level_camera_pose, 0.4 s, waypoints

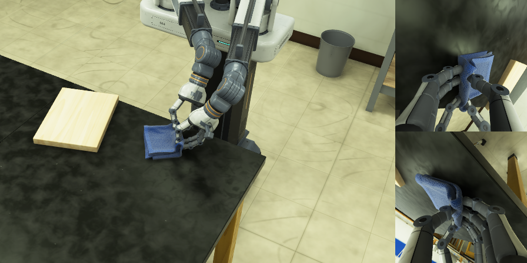R 16 1066 1264, -32 81 -50, 86 47 19, 5, tips 0 -15 145, 12 9 145, -12 5 147. L 30 1068 1189, -52 86 -1, -85 -51 -14, 5, tips 0 16 146, 12 -5 147, -12 -6 146. Camera 1106, 5 65 76, 100 -7 0
R504767566468581450586547519005t500500500i500500500m500500500 L507767547448586499415449486005t500500500i500500500m500500500

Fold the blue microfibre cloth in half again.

R505766566467580450586547519001t500501498i500505500m500503498 L508767547448586499415449486003t500500498i500493499m500493500
